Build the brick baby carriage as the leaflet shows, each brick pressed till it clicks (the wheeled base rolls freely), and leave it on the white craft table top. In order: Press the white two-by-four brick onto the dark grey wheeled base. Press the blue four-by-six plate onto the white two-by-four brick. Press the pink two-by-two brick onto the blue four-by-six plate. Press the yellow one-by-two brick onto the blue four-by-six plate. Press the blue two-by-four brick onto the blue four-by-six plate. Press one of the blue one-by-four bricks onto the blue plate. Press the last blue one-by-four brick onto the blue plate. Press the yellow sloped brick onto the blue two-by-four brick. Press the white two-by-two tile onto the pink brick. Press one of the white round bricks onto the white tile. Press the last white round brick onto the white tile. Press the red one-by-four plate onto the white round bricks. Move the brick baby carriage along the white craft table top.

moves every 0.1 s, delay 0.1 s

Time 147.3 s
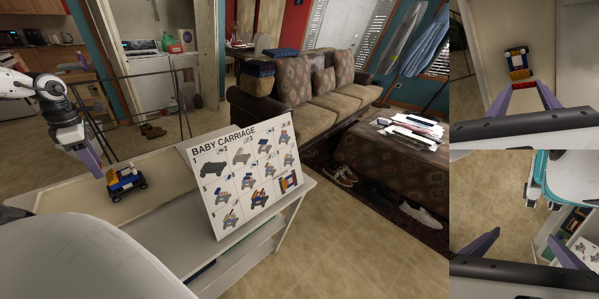C538 R559566237500600501418500558128e617519194 L397598350499600500560500420063e381503283 E535538

L530505530501496499500
L520506520
L511508512501499500500
L505506506
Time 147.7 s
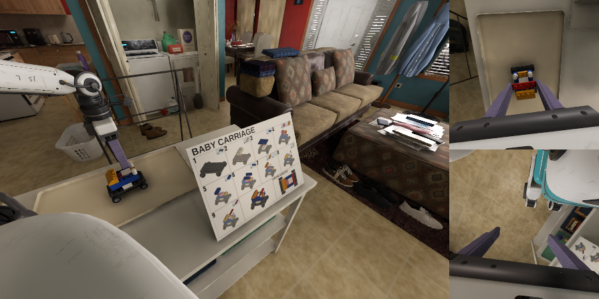C538 R559566237500600501418500558128e617519194 L406600359500600500563500422063e382508292 E535538

hold
hold
hold
L501506502505500494500
L502512503509501488500
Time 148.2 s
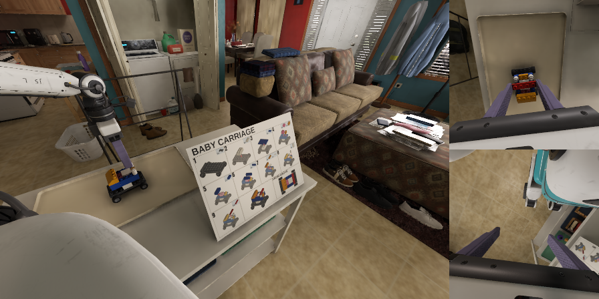C538 R559566237500600501418500558128e617519194 L407602361501600501563500422063e381509292 E535538

L501512502512501485500
L500510501512500486500
L500507500507500491500
L501504500502500497500
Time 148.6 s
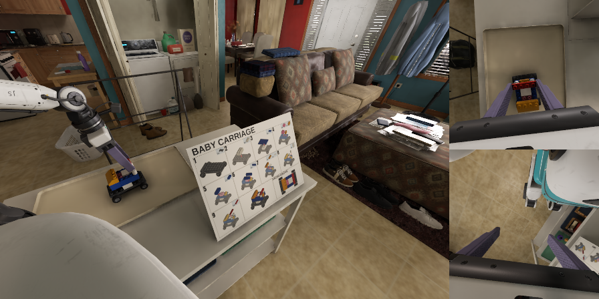C538 R559566237500600500418500558128e617519194 L408606361520597516563500422063e377510284 E535538

L501502501
L502501501
L502500501
L502500502499500501500
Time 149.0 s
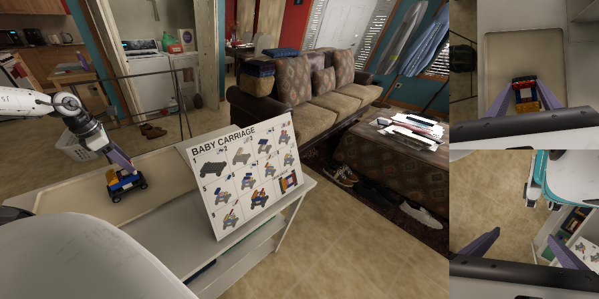C538 R559566237500600500418500558128e617519194 L408608361522596518563500422063e377511283 E535538

L501501501495500506500
L500502501490500512500
L501503501488500515500
L501504500488500514500
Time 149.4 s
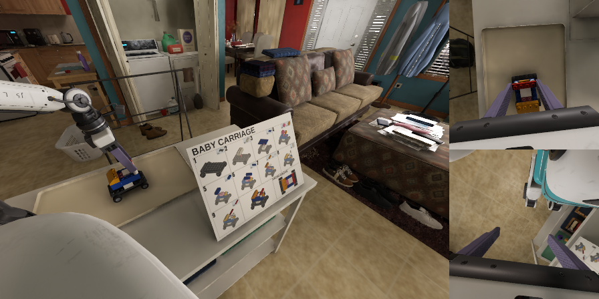C538 R559566237500600501418500558128e617519194 L409608362514599510562500422063e379511289 E535538

L499504499493500509500
L499505499497500503500
hold
hold
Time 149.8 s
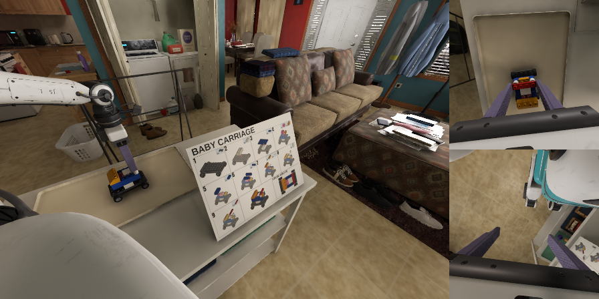C538 R559566237500600501418500558128e617519194 L409608362500600500563500422063e382515297 E535538

L499500500
L499496499
L500496500
hold
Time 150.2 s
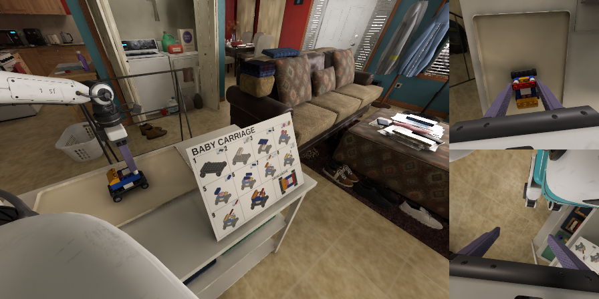C538 R559566237500600500418500558128e617519194 L409607362500600499563500422063e382514297 E535538

L500499500
hold
L500500500501500499500
L499500499505500494500
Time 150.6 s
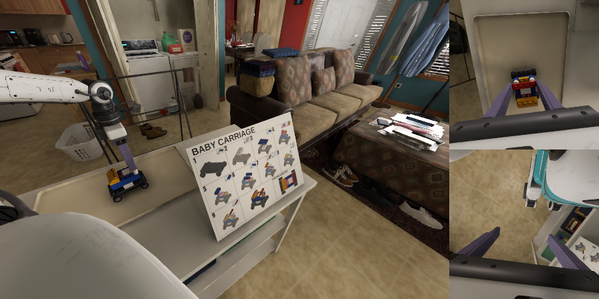C538 R559566237500600501418500558128e617519194 L409606362500600499563500422063e382514297 E535538

L499500499510500488500
L499500499513500485500
L499501500512500486500
L500502500507500491500
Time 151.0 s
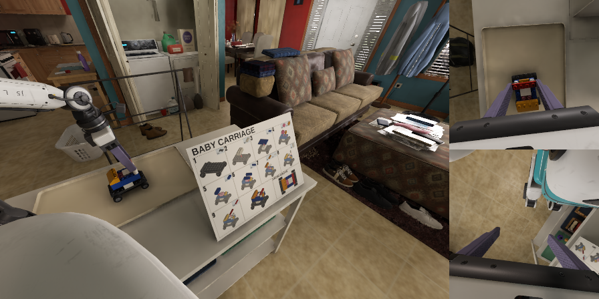C538 R559566237500600501418500558128e617519194 L408607362517597514563500422063e379511288 E535538

L500503500
L501502501
L502501501
L502501501
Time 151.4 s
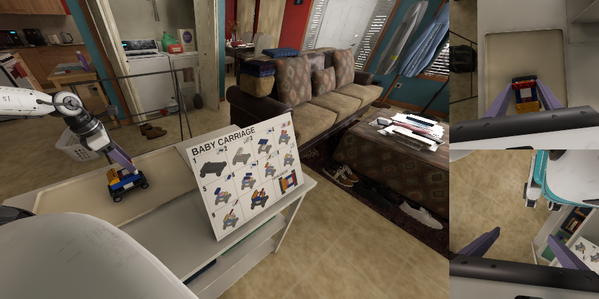C538 R559566237500600500418500558128e617519194 L409607362522596518563500422063e377511283 E535538

L502501501499500501500
L501501502495500506500
L501502501490500512500
L501503500488500515500
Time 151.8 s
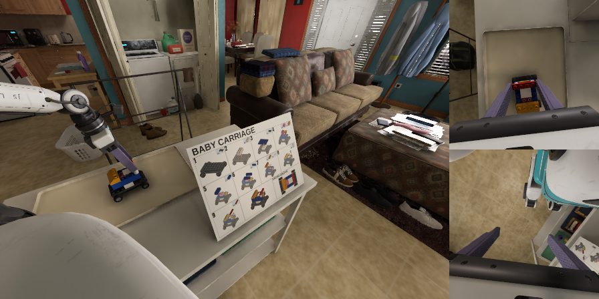C538 R559566237500600501418500558128e617519194 L409608363517598513562500422063e378512287 E535538

L501504500489500515500
L500503500493500509500
hold
hold
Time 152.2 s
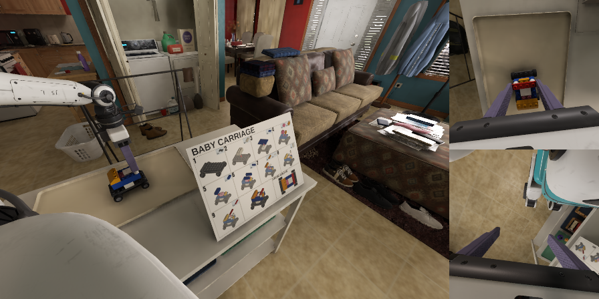C538 R559566237500600501418500558128e617519194 L409608363499600500563500422063e382516298 E535538

L500504500
L500506500
hold
hold
